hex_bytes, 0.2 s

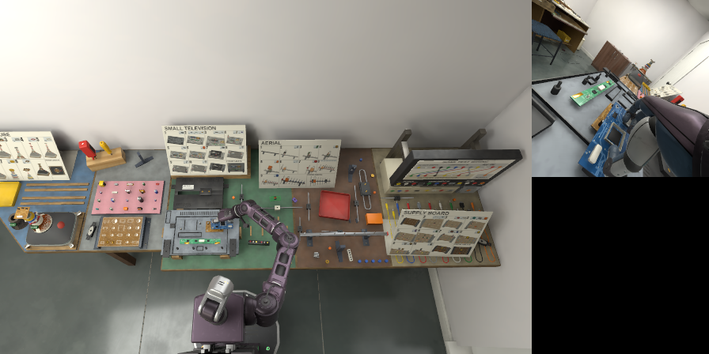R -197 1616 522, -24 97 -5, -96 -24 -10, 26, tips 14 13 91, 13 66 91, 5 37 62, -9 34 55, -18 32 50. Base. Camera 2472, 1 90 43, 100 -1 0

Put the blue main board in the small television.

8057FD83F807807801AD1800800800800800800800800800800800800800800800800800800
